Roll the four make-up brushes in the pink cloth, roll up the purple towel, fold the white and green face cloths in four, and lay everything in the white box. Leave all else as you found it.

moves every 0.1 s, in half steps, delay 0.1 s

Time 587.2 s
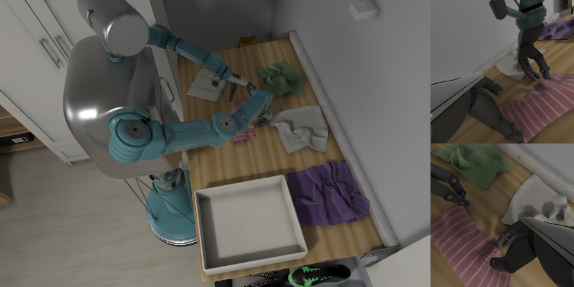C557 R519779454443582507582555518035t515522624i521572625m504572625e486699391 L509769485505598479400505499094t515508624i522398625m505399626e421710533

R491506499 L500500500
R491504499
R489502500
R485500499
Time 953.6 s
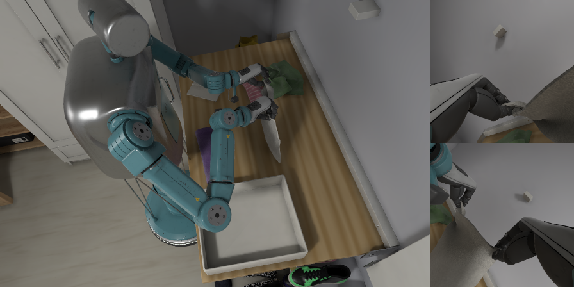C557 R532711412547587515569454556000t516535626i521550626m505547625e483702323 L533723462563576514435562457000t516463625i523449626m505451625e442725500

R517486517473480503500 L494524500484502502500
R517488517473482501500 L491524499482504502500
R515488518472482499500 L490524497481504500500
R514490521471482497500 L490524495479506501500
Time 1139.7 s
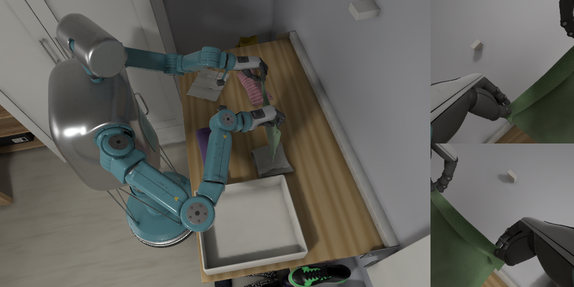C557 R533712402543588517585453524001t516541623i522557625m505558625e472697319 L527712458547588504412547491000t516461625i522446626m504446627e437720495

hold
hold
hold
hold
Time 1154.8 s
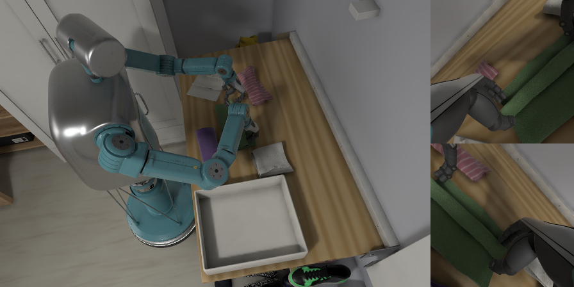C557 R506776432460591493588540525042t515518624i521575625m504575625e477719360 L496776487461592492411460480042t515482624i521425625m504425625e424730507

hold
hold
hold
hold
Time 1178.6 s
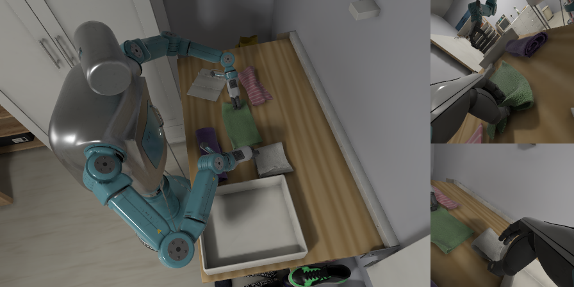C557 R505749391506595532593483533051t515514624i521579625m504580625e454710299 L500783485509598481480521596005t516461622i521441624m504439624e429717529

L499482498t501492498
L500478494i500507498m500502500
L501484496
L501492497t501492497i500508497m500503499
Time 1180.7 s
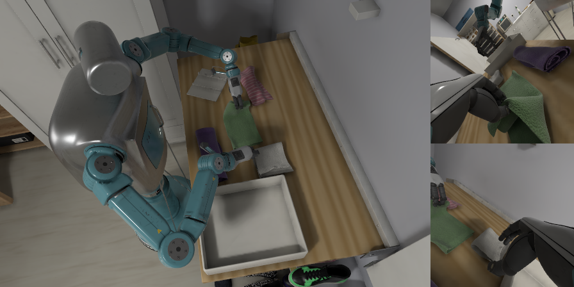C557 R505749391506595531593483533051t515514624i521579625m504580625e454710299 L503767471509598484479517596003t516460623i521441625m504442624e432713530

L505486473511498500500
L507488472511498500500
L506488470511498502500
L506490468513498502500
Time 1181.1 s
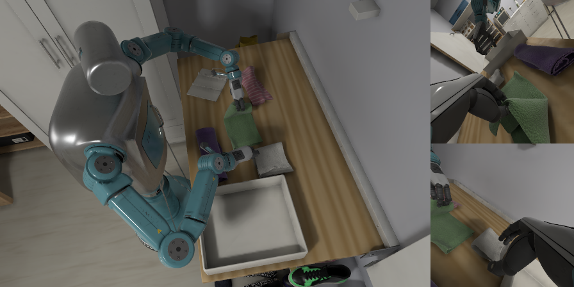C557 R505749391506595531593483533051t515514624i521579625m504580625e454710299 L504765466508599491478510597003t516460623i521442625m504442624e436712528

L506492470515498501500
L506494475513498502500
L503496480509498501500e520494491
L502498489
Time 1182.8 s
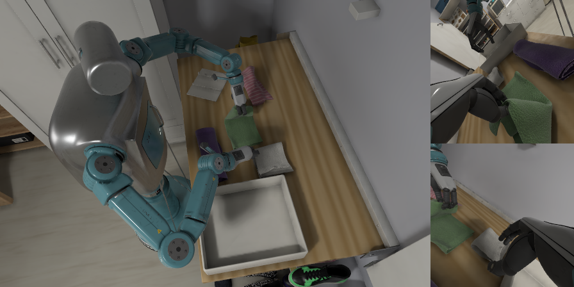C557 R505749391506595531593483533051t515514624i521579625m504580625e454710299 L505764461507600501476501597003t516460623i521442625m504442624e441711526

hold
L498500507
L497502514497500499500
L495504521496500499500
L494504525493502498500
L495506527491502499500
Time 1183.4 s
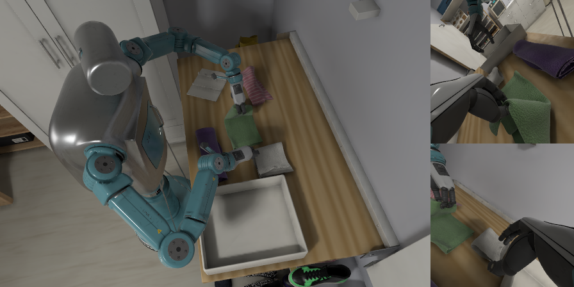C557 R505749391506595532593483533051t515514624i521579625m504580625e454710299 L505764464508600499476503597003t516460623i521442625m504442624e438711528

L496508529491500499500
L496508529493500498500
L495508527493502498500
L494510525493502498500
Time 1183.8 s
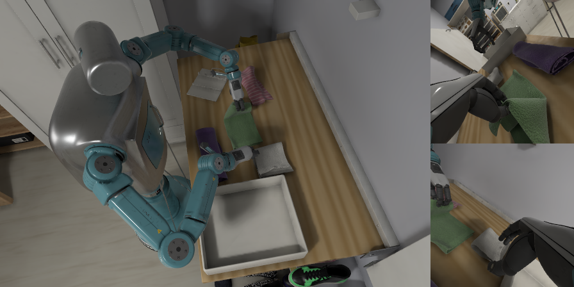C557 R505749391506595532593483533051t515514624i521579625m504580625e454710299 L504766469509599493477509597003t516460623i521442625m504442624e434711530

L494512524494502500500
L494512525494502500500i500510496
L496514525494502500500
L495518523494502500500
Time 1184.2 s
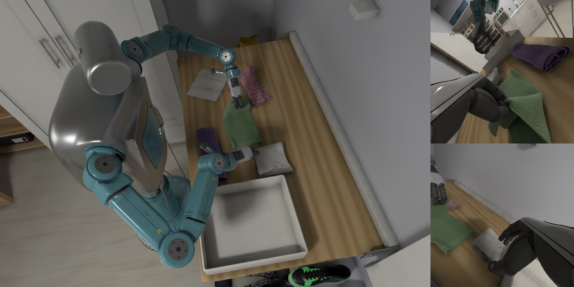C557 R505749391506595532593483533051t515514624i521579625m504580625e454710299 L502768475509599487479515597003t516460623i522442625m504442624e431711531

L495518521494502500500
L495518521494500500500
L495518521494500500500
L495518517
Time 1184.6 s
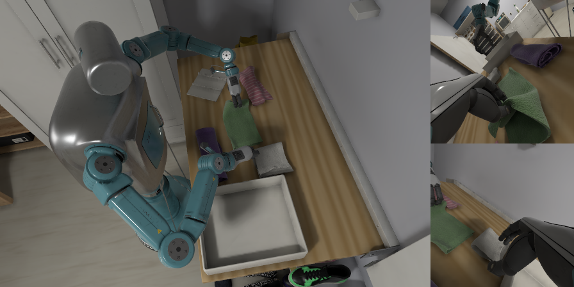C557 R505749391506595532593483533051t515514624i521579625m504580625e454710299 L501772479509598482480519596003t516460623i522441625m504442624e429712531

L498514511498502501500
L498508505498502501500
hold
L500500500
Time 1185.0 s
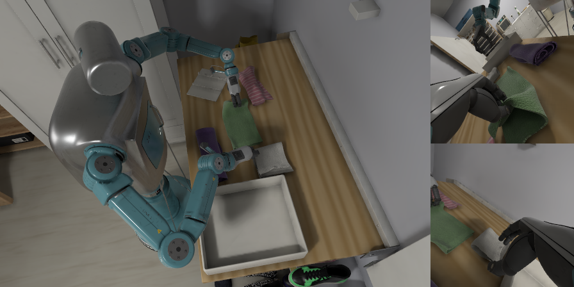C557 R505750391506595532593483533051t515514624i521579625m504580625e454710299 L501774481509598481480521596003t516460623i522441625m504442624e429713531

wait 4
L499502503
L500504506
L499506509502500499500
L500508511
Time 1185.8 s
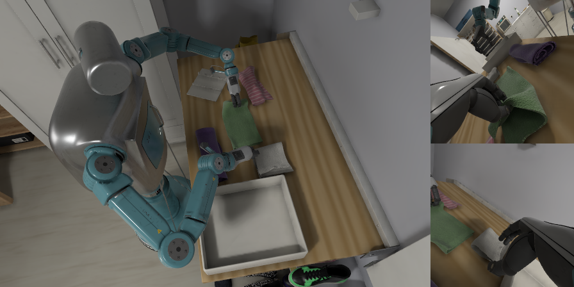C557 R505749391506595532593483533051t515514624i521579625m504580625e454710299 L501775482509598481480520596003t516460623i522441625m504442624e429713531

L499510509504500501500
L500510506
L501508502503500501500
L500510500503500501500
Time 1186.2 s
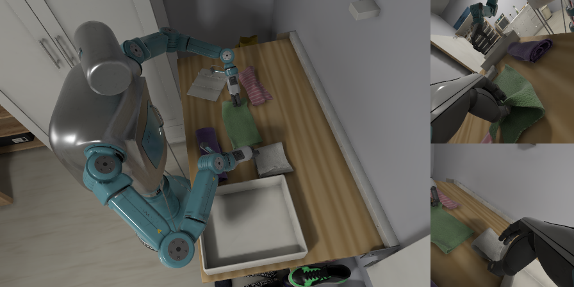C557 R505749391506595532593483533051t515514624i521579625m504580625e454710299 L501776483509598483480518596003t516460623i522441625m504442624e429714531

L499512498504500501500
L501512497504500501500
L501508497504500501500
L501506496
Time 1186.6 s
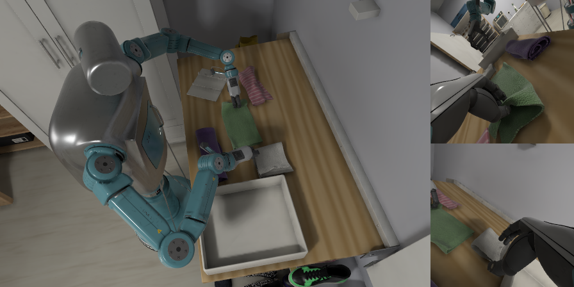C557 R505749391506595531593483533051t515514624i521579625m504580625e454710299 L501779483508599486480515597003t516460623i522441625m504442624e430714530

L501504497502500499500
L499502498
hold
hold
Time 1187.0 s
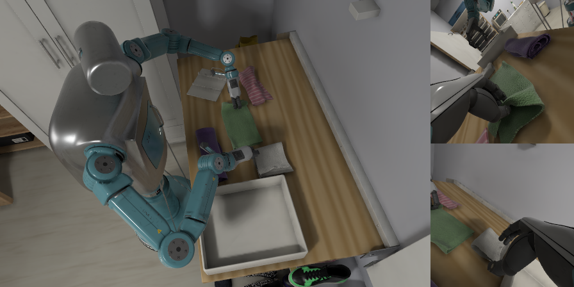C557 R505749391506595531593483533051t515514624i521579625m504580625e454710299 L501779483508599487480514597003t516460623i522442625m504442624e430715530

hold
L501500502
L501500502501500502500t500490496i499509497m501503499
L501500504503500501500t500492497i499508497
L499500504t500493498i499508498m500502500
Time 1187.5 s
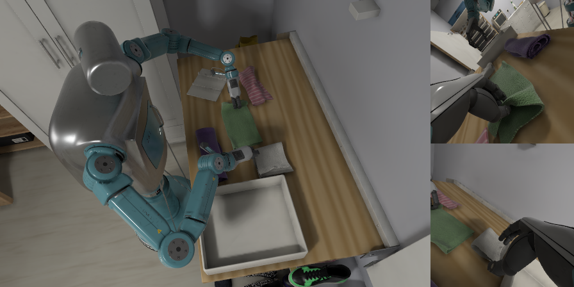C557 R505749391506595531593483533051t515514624i521579625m504580625e454710299 L501779483508599488480513597003t516460623i522441625m504442624e430714530

L499500504503498501500t500496499i499505499m500501500
L499500504503498501500t499503500i500500499m500498500
L499500504504500501500t499508501i500496500m500495501
L500498506t499506501i500497500m500498501
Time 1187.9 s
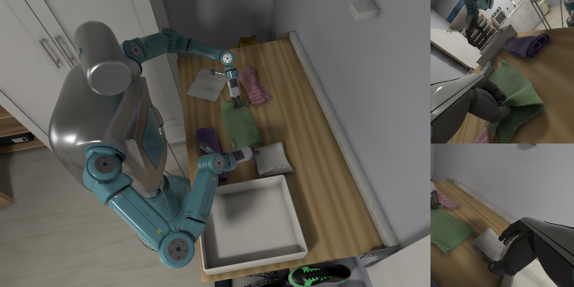C557 R505749391506595532593483533051t515514624i521579625m504580625e454710299 L501779484507599490479511597008t516464624i521441625m504440625e430714530

L499498504503500501500t499510501i500493501m500494501
L499498504503500501500t500504500i500497500m500498500
L499498504504500501500t500506500i500494500m500494500
L501498504504500501500t500501500i500499500m500499500
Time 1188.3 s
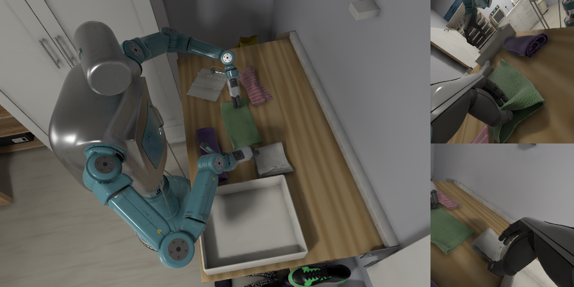C557 R505749391506595532593483533051t515514624i521579625m504580625e454710299 L501779485507600493479508598023t515472624i521434625m504434626e430713531

L501498504504500501500t500506500i500494500m500494500
Lt500502500i500498500m500498500
L499500504504498501500t500506500i500494500m500494500
L499498504t500502500i500498500m500498500
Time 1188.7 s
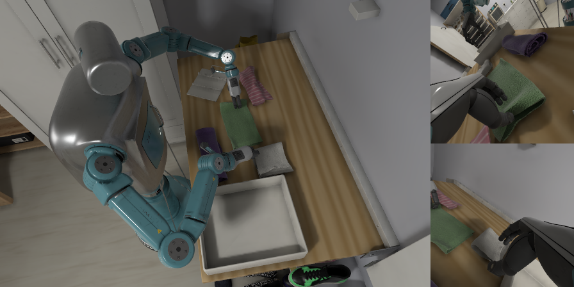C557 R505749391506595531593483533051t515514624i521579625m504580625e454710299 L501779486506600496479505598032t515476624i521430625m504430626e431713531

L499496503504500501500t500506500i500494500m500494500
L499496503505500502500t501502500i500499500m500499500
L499494503505500502500t501507500i500494500m500494500
L501492502504500501500t500502500i500499500m500499500
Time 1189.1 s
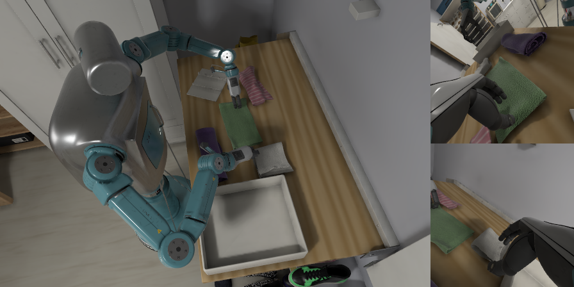C557 R505750391506595532593483533051t515514624i521579625m504580625e454710299 L500778487505600499479502598039t515480624i521426626m504426626e431712531

L501492502504500501500t500507500i500493500m500493500
L499492503504500501500t500501500i500498500m500498500e504486505
L498490501504500501500t500506500i500493500m500493500
L500488500504500501500t500501500i500499500m500499500
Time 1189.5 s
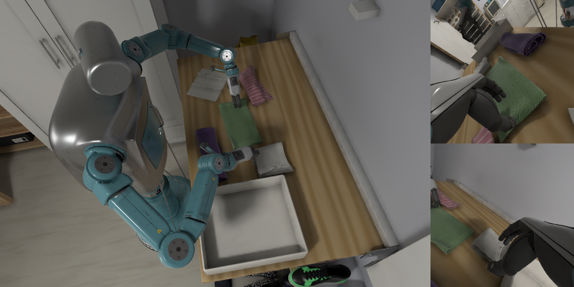C557 R505749391506595531593483533051t515514624i521579625m504580625e454710299 L500776487505600502479499598051t515486624i521420626m504420626e431709532

L499492503504500501500t500506500i500495500m500495500
L501494502503500501500
L500496500
hold
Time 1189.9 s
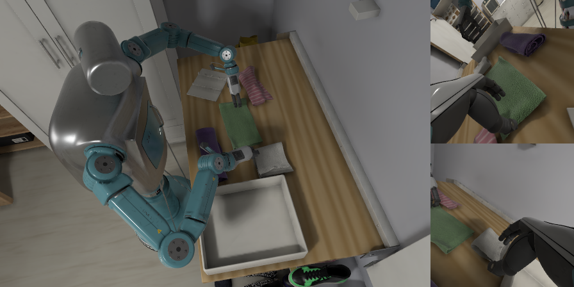C557 R505749391506595531593483533051t515514624i521579625m504580625e454710299 L500775488504600504479497598058t515490624i521417626m504416626e431709532

hold
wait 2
L496502501496500499500
L492506503491500499500
L489508504486500497500
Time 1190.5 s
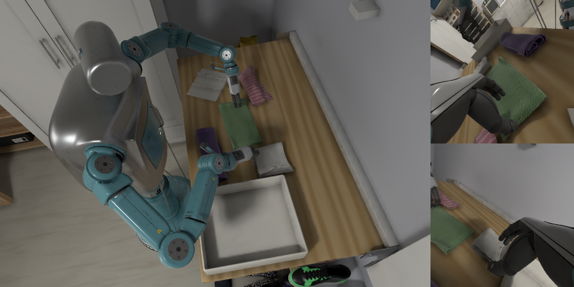C557 R505750391506595532593483533051t515514624i521579625m504580625e454710299 L500775488504600502479499598059t515490624i521416626m504416626e430709533

L489510504483502495500
L491514505486502497500
L495518504490500497500
L498520501
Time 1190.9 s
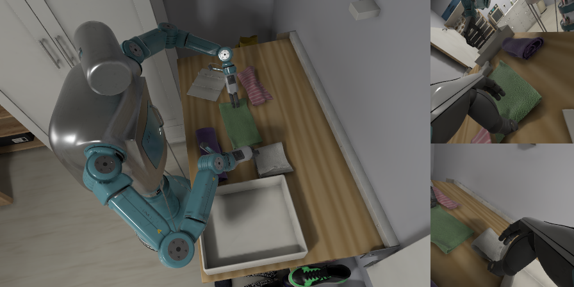C557 R505749391506595532593483533051t515514624i521579625m504580625e454710299 L498777488507599492480509597059t515490624i521416626m504416626e428710533

L500522500498500501500
L499520498
L499516498
L500508500
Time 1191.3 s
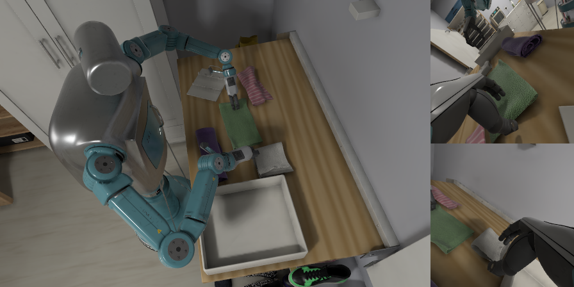C557 R505750391506595531593483533051t515514624i521579625m504580625e454710299 L498781488507599490480511597059t515490624i521416626m504416626e428713532

hold
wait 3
L500502500
L500504500
L500506500
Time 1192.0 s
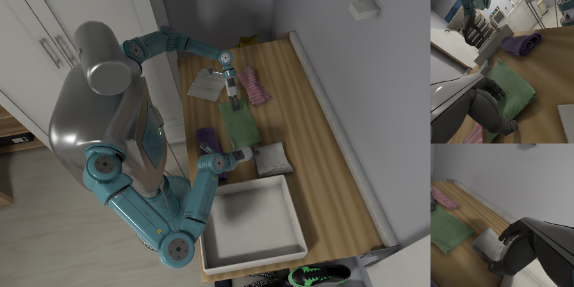C557 R505749391506595532593483533051t515514624i521579625m504580625e454710299 L498782488507599491480511597059t515490624i521416626m504416626e428713532

L500508500
L500508500
L499510498i500499500
Lm500499499
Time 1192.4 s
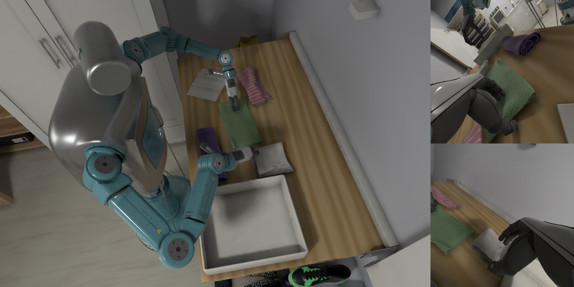C557 R505749391506595532593483533051t515514624i521579625m504580625e454710299 L498783488507599491479510597059t515491624i521416626m504416626e428713531

L500508500
hold
Li499499500
hold
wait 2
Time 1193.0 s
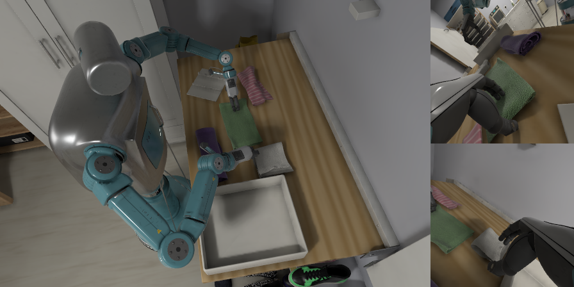C557 R505749391506595532593483533051t515514624i521579625m504580625e454710299 L498783488507599491479510597060t515491624i521415625m504415625e428713531

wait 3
L499506498t500498500i500500499
L499506496497500499500t500492500i500504500m500502500
L501506496496500499500t500487499i500508500m500504500
L500506494t501479498i500512500m500506500
L500506494496502499500t501481498i500511499m500507500
L500504494495502498500t501484497i500511498m500508499
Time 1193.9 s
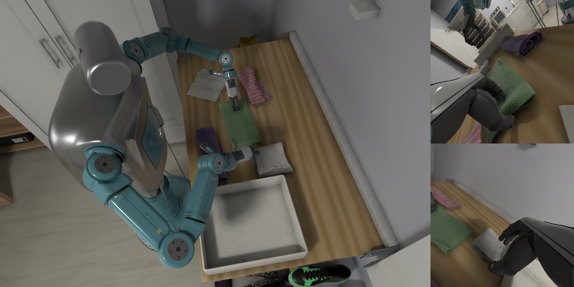C557 R505750391506595532593483533051t515514624i521579625m504580625e454710299 L498783487507599489480512597036t516474623i521425625m504421625e428714531

L499504496496500499500t500492498i500509498m500508499
L499504498t500498500i500505500m500506500
L501504497497500499500t500502501
L501504496497500499500t500507502i500498501m500500501
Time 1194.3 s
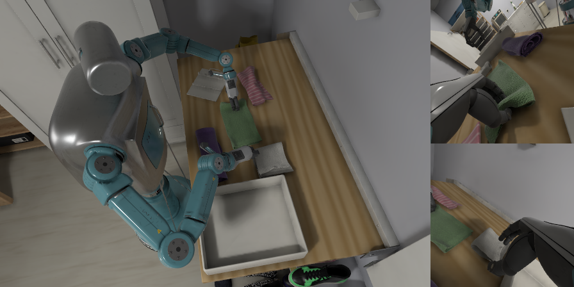C557 R505749391506595532593483533051t515514624i521579625m504580625e454710299 L498784486508599487480515597022t516468622i521432624m504429624e428715531

L501504496496500499500t499510502i500496501
L502504495t499510502
L501506496498500501500t499508502i501498501m500501501
L501508497498500501500t499508502
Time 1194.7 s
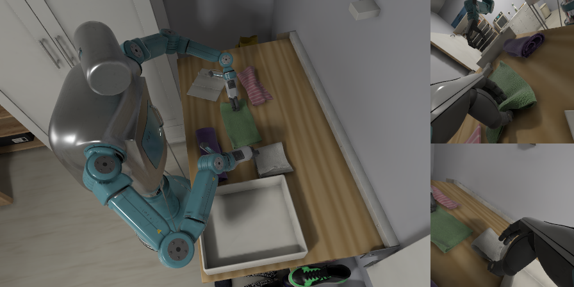C557 R505749391506595532593483533051t515514624i521579625m504580625e454710299 L499783485509598484480517596029t516473623i521429625m504429625e428715530

L501506497497500499500t499504501m500499500
L501506496497500499500t500495500i500505499m500502499
Lt500487498i499510498m500504499
L500506494496502499500t501482495i499512496m500506498
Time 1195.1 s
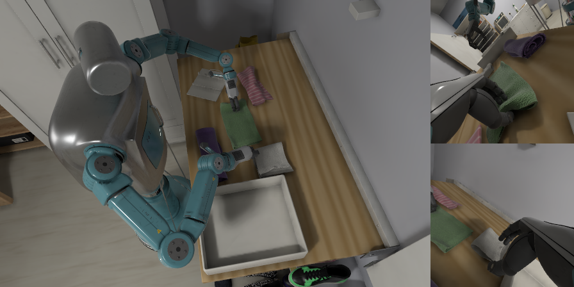C557 R505749391506595531593483533051t515514624i521579625m504580625e454710299 L499783484509598483480518596023t516470623i521433625m504431625e428716530

Lt501485495i499510497m500506498
Lt500491497m500505499
L502502499t500496499i500504500m500503500
L502504499t500497500m500501501
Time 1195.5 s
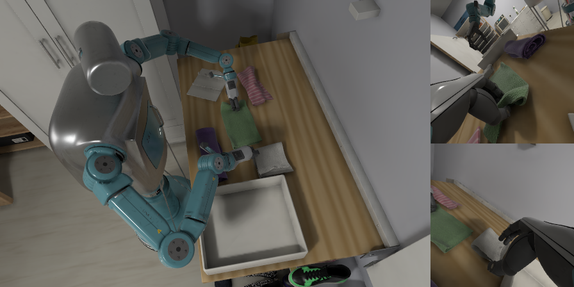C557 R505749391506595532593483533051t515514624i521579625m504580625e454710299 L499784484509598481481520596010t516462621i520438623m504436624e428716530

Lt500499500i500502500
L500504500t499500501
Lt499502501i500500501
Lt499503501i501499501m500500501
L500506500
Lt499503501
L500506500t499503501
Lt499502501
Lt500498500i500502500m500501500
L499504498t500493498i500505498m500503499
Lt500492498i500506498
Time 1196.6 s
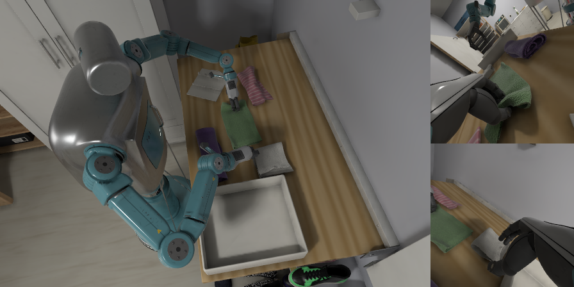C557 R505749391506595532593483533051t515514624i521579625m504580625e454710299 L499783483509598481481520596011t516463623i521439625m504437625e428716530

L500502500m500503499
hold
Lt500493498i499506499
L500504500
Lt500492497m500503499
Li500506498
Lm500503499
hold
Li500506498
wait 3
L501498502
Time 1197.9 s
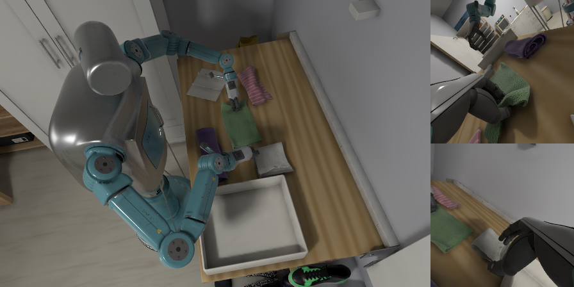C557 R505749391506595532593483533051t515514624i521579625m504580625e454710299 L499783483509598481481521596009t516463623i521440625m504438624e429717530

L499494503
L499492503
L499490503t500492498
L499492503
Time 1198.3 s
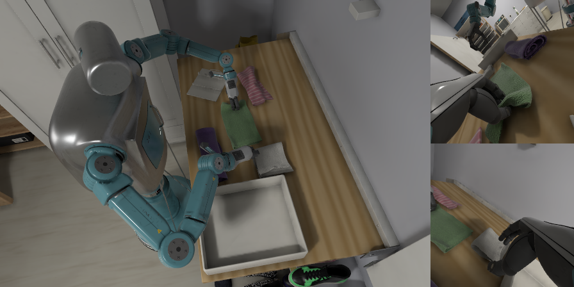C557 R505749391506595532593483533051t515514624i521579625m504580625e454710299 L499782484509598481481520596007t516462623i521440624m504439624e428716530

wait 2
Li499506498
hold
L501498497
L502494493
L502488489
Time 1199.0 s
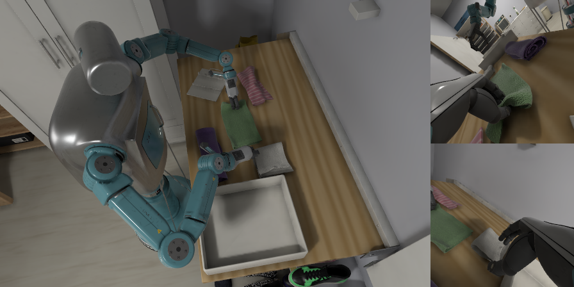C557 R505749391506595531593483533051t515514624i521579625m504580625e454710299 L499781483509598481481520596007t516462623i520440624m504439624e428715531

L503482486m500503499
L503480484498498501500
L504480482
L503480480
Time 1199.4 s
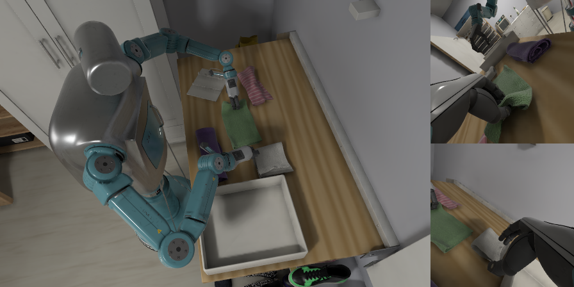C557 R505749391506595531593483533051t515514624i521579625m504580625e454710299 L499778480509598481480521596007t516462623i520440625m504439624e428714531

L503480480
L503482480502500499500i500507498
L503482480504500501500
L505482479506500500500
